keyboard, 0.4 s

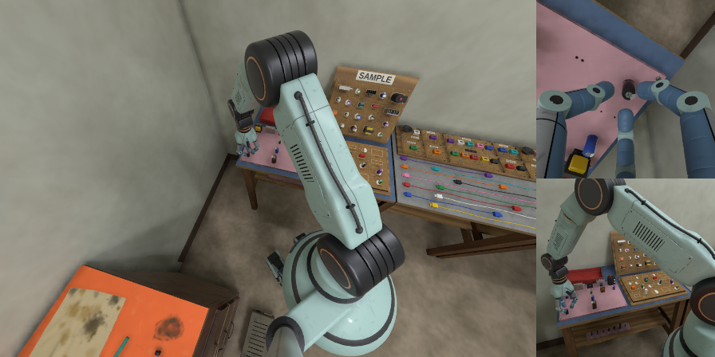R -95 687 532, 1 100 0, -97 1 26, 27, tips 0 -22 147, 18 11 147, -19 11 147. Base. Head -32 61. Camera 727, 0 87 48, 100 0 0

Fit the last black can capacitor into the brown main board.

> a2 f23
